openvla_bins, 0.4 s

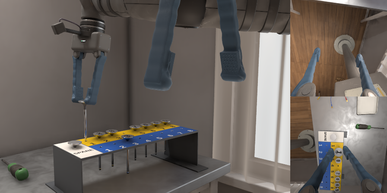R -152 4 808, -11 99 -1, -79 -8 61, 31. L 65 -25 383, 1 99 14, 75 -10 66, 124. Camera 336, 0 -99 -14

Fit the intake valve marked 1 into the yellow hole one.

128 133 129 128 128 128 2 128 128 128 128 128 128 255
